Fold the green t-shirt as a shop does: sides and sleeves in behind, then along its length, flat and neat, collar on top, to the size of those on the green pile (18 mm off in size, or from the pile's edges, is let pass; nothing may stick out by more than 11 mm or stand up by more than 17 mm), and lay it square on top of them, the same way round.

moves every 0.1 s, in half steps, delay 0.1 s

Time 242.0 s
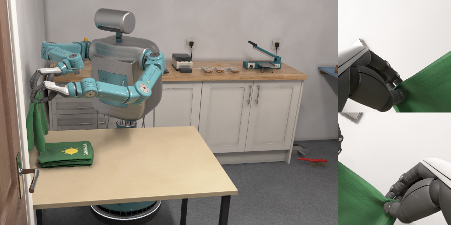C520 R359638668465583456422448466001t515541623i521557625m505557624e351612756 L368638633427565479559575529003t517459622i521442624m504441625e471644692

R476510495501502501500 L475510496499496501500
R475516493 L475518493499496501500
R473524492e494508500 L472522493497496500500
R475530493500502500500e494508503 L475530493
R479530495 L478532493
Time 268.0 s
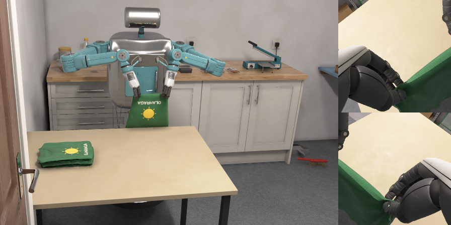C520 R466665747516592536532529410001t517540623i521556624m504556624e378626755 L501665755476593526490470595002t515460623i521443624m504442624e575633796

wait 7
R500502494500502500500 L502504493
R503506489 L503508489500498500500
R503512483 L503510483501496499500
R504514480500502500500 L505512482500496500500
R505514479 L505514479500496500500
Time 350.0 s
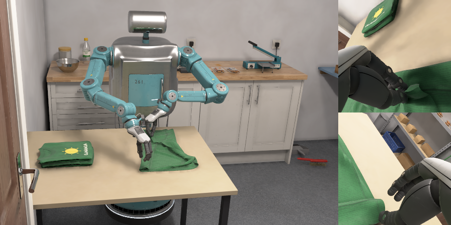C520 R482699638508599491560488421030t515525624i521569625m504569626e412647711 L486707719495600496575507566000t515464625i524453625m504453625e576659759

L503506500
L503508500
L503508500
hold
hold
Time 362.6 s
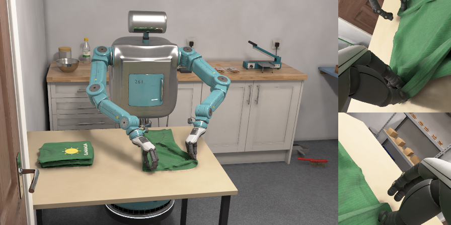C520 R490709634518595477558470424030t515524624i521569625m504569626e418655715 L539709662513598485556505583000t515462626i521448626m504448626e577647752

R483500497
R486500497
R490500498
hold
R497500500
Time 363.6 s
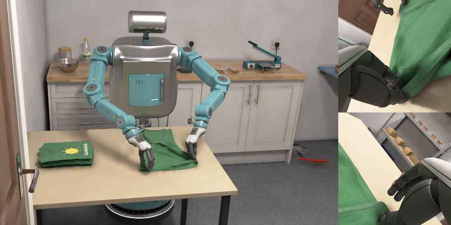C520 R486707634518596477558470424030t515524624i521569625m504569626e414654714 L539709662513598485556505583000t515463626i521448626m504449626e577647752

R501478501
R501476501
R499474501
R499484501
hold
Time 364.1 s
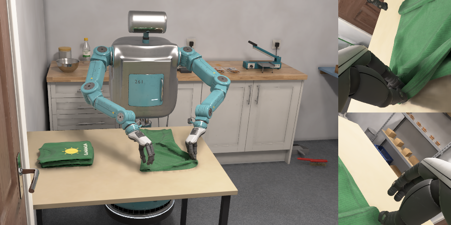C520 R486702634518595476558470424030t515524624i521569625m504569626e412653713 L539709662513598485556505583000t515463626i521448626m504449626e577647752

hold
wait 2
R500500500503500503500
R501502501507500507500
R504506502508500512500
R504510502509500513500
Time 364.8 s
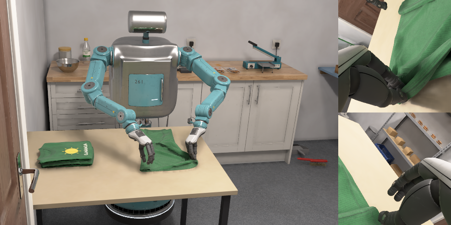C520 R486702634515597479559474423030t515524624i521569625m504569626e414651713 L539709662513598485556505583000t515463626i521448626m504449626e577647752

R501514501509500513500
R503516500512500513500
R503520500512498513500
R503522500509498513500
R500522500505500509500
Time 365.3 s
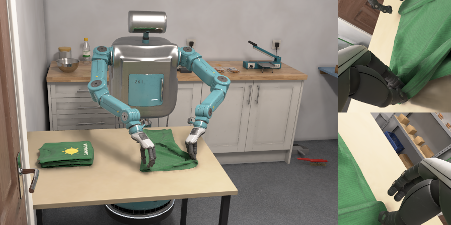C520 R486706635504599489562489422030t515524624i521569625m504569626e424648712 L539709662513598485556505583000t515463626i521448626m504449626e577647752

R500520500504500504500
R500514500
hold
hold
hold
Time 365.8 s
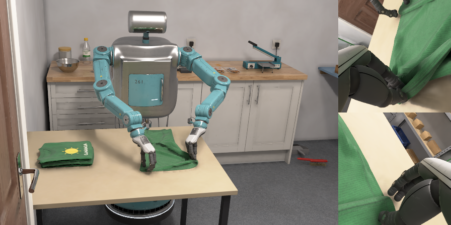C520 R487710635501600492562493422030t515524624i521569625m504569626e428648713 L539709662513598485556505583000t515463626i521448626m504449626e577647752

hold
R500500500503500503500t500504500i500495500m500494500
R499500501504500504500
R499500501i500494500m500494500
R497500503t500503501i500494500m500494500
R497500503t500503501i500494500m500494500
R498502504t500504500i500494500m500494500
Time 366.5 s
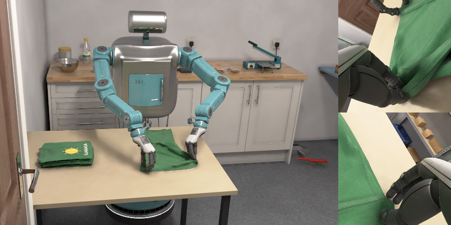C520 R486710635499600493562496422018t516529625i521561626m504561626e428648713 L539709662513598485556505583000t515463626i521448626m504449626e577647752

R497502503t500506500i500494500m500494500
R497500503t499506500i500494500m500494500
R497500503t499506500i500494500m500494500
R497500503t500506499i500493499m500494499
Rt500506499i500493498m500494499
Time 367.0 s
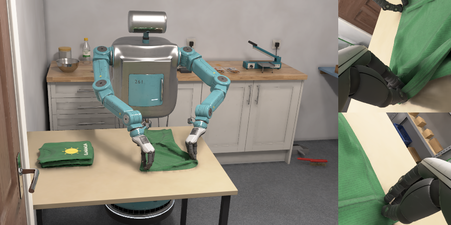C520 R485710636499600493562496422001t515536625i521553626m504552626e426648713 L539709662513598485556505583000t515463626i521448626m504449626e577647752

Rt500506500
hold
R500500500t500507499
Rt500508499
Rt500506498i500498499
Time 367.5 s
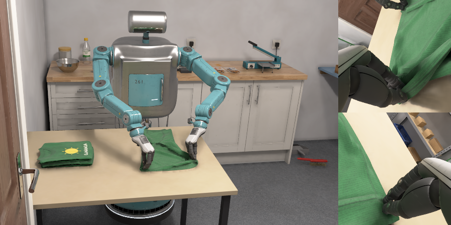C520 R485710636499600493562496422000t515540625i521550625m504548626e426649713 L539709662513598485556505583000t515463626i521448626m504449626e577647752

Rt501509496i499495498m500497498
Rt502513495i499491497m500496498
hold
hold
R500494500t501508497i499494498m500499499
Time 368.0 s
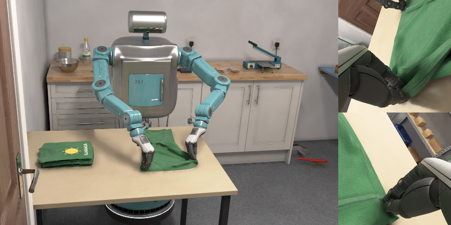C520 R485710636499600493562496422000t515543625i522550626m504547625e426649713 L539709662513598485556505583000t515463626i521448626m504449626e577647752

R501488501499498501500t501498499i500507501m500509501
R500484500496496501500t500486500i501515500m499518501
R500484503494494503500t500482500i499518500m500517501
R501488504493488504500t500485500i499515499m501513500e485490495
R503492506493480507500i499508499m501508500e487492495
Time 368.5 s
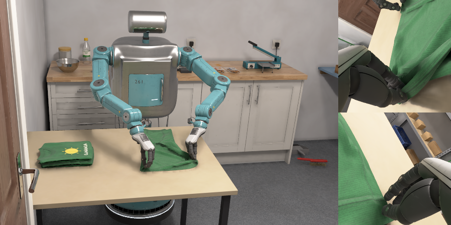C520 R485707637498599490565494424020t515529624i522564626m503563626e423647712 L539709662513598485556505583000t515463626i521448626m504449626e577647752

R504494510491472508500e486496497
R508496517491468508500 L500500500
R508496520490466510500
R509498522490464510500
R509502519493468510500
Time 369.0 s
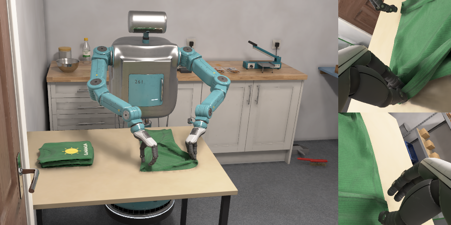C520 R487705640494598481583494445030t515524624i521569625m504569626e419647711 L539709662513598485556505583000t515463626i521448626m504449626e577647752

R508506514495472510500
R507508513497476508500
R507510510495478507500
R504512507497484506500
R503512503498490504500
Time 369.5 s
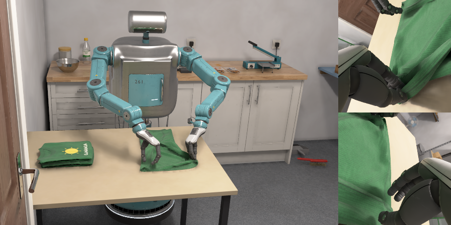C520 R489707643492596474594499466030t515524624i521569625m504570626e420648712 L539709662513598485556505583000t515463626i521448626m504449626e577647752

R500512500
R500512500
R499510499
R500508500
hold
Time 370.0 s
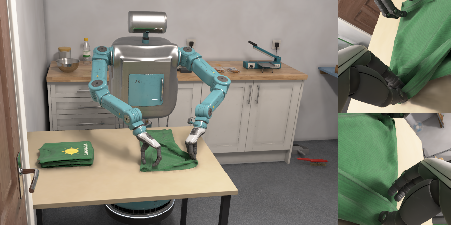C520 R489710643491596474595500468030t515524624i521569625m504570626e422649712 L539709662513598485556505583000t515463626i521448626m504449626e577647752

R500502500
hold
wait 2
R500502500t500505500i500496500m500494499
R499504501
Ri500496500m500494500
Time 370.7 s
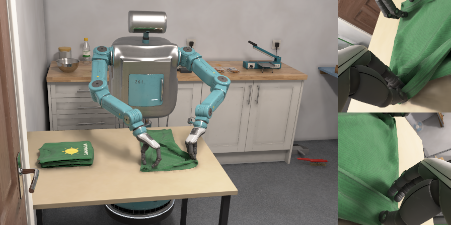C520 R489711643491596474595500468024t515527624i521566625m504565625e422649712 L539709662513598485556505583000t515463626i521448626m504449626e577647752

R497502500t500504500i500496500m500495500
R497500500i500496500m500495500
R496500501t500504500i500495500m500495500
Rt500504500i500495500m500495500
R497502500t500504500i500495500m500495500
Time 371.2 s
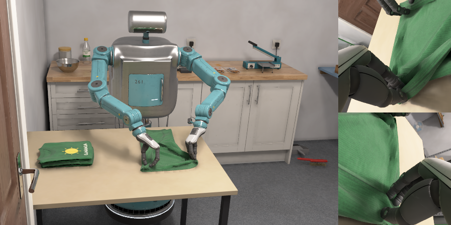C520 R488711643491596473595500468012t515532624i521560625m504558625e421649712 L539709662513598485556505583000t515463626i521448626m504449626e577647752

Rt500504500i500495500m500495500
R497500500t500504500i500495500m500495500
Rt500505500i500494500m500495500
Rt500505500i500494500m500494500
Rt500506500i500493499m500495500
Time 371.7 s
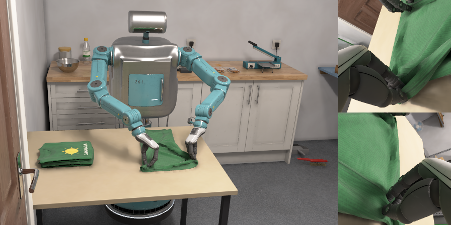C520 R487711643491596473595500468002t515536625i521554626m504551626e420649712 L539709662513598485556505583000t515463626i521448626m504449626e577647752

Rt500507499i500493498
Rt501508498m500496498
Rt501513496i499491497m501494497
Rt502517495i498489496m501493497
Rm501493497
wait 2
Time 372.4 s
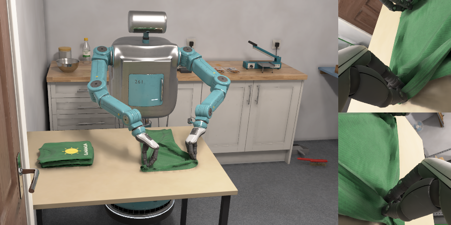C520 R487711643491596473595500468000t515535626i521550626m504549627e420649712 L539709662513598485556505583000t515463626i521448626m504449626e577647752

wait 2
R500496500
R500488500
R500482500
R501478501
R503478500497500497500
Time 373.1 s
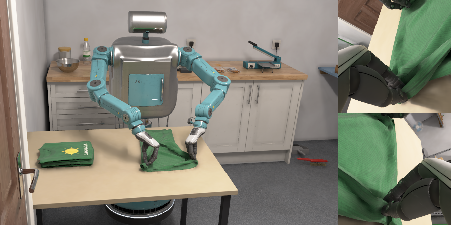C520 R488708644491596473595500468000t515535626i521550626m504549627e419648712 L539709662513598485556505583000t515463626i521448626m504449626e577647752

R503480500497500494500
R506484500
R508486500497500497500
R511488500497500497500
R508492500497500497500
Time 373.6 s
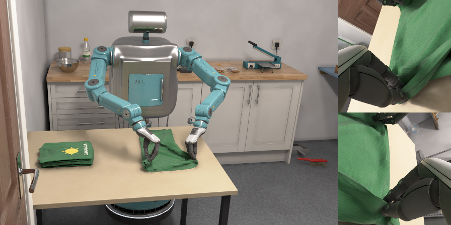C520 R489703644494596471595496468000t515535626i521550626m504549627e417647711 L539709662513598485556505583000t515463626i521448626m504449626e577647752

hold
hold
R500500500
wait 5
R504496499497498500500
R508492500494498500500
R513488502493498501500
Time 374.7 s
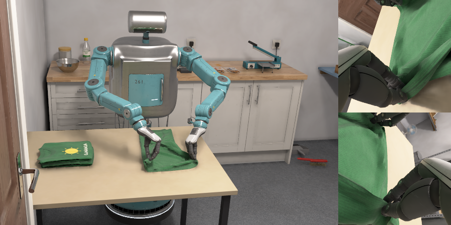C520 R490702643495595469595495469000t515535626i521550626m504549627e417647711 L539709662513598485556505583000t515463626i521448626m504449626e577647752

R514490503493500501500
R517492503490500501500
R518496505489498500500e501494499
R518500505489498500500e504496499
R518504502490500501500
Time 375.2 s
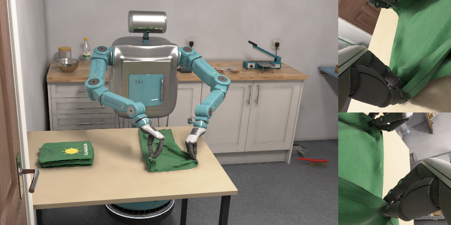C520 R495700644495592461595493470000t515535626i521550626m504549627e418646711 L539709662513598485556505583000t515463626i521448626m504449626e576647752

R521512505492500500500
R521516505492498500500
R518520505492498500500
R515522505492500500500
R513522505494500500500
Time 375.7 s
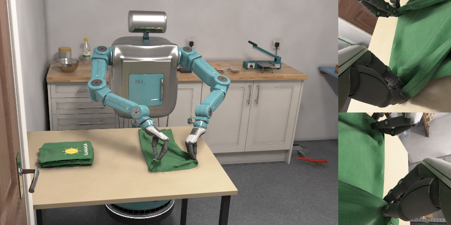C520 R500704645495589454595490472000t515535626i521550626m504549627e421649713 L539709662513598485556505583000t515463626i521448626m504449626e576647752

R510520502496500501500
R508520500497500500500
R508518503497500500500
R504510502
hold
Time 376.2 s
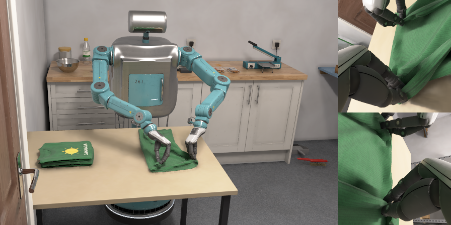C520 R502709645495587451595490472000t515535626i521550626m504549627e424652714 L539709662513598485556505583000t515463626i521448626m504449626e576647752

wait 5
R499502499
R496504498t501511496i499496498m500500498
R496506498t501499498i500511501m500513500
Rt500490498i500518500m500518499
R497502500t501488499i500518500
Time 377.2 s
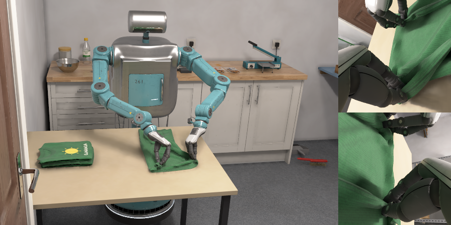C520 R501709645495587451595490472004t515536624i521554626m504556626e423652714 L539709662513598485556505583000t515463626i521448626m504449626e576647752

Ri500512499m500510499
hold
R500498500
R500492500503502497500
R499482499505504493500
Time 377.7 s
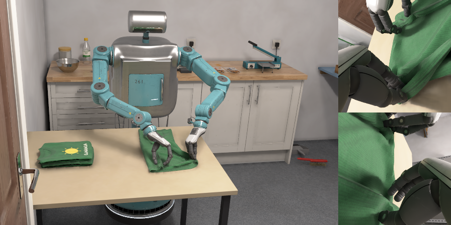C520 R501709645495587452595490472030t515524624i521570625m504569625e423652714 L539709662513598485556505583000t515463626i521448626m504449626e576647752

R496476496506506489500
R493474495506506486500
R493474495506508483500
R492476494508510482500
R493482493508510485500
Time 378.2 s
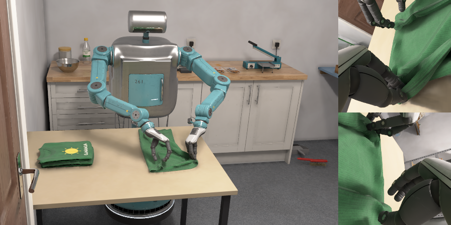C520 R500703644503590456592480465031t515524624i521570625m504569625e418652713 L539709662513598485556505583000t515463626i521448626m504449626e576647752

R493486493506508489500
hold
R499498499
R500500500
hold
hold
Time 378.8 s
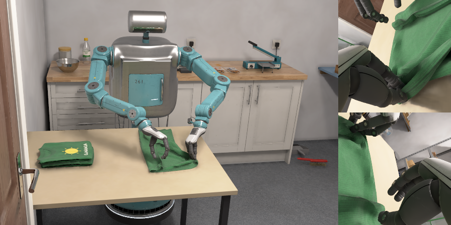C520 R499701643507591459589476460031t515524624i521570625m504569625e417652713 L539709662513598485556505583000t515463626i521448626m504449626e576647752

R499500499499500496500
R499502499497502494500
R496504498496502493500
R496504496495502491500
R496506496495504488500
R499510496495504488500
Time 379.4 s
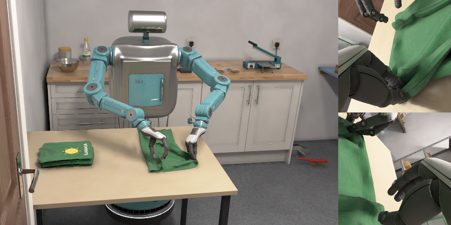C520 R499701643512589456586469460031t515524624i521570625m504569625e414655715 L539709662513598485556505583000t515463626i521448626m504449626e576647752

R499512493493504487500
R500514492493504487500
R503516492495502488500
R506518492496502490500
R512520492
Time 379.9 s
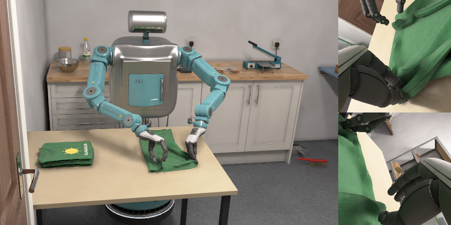C520 R499704641520585452581458459031t515524624i521570625m504569625e415660718 L539709662513598485556505583000t515463626i521448626m504449626e576647752

R517518492
R524510491
R527504491
R527500491
R523502492
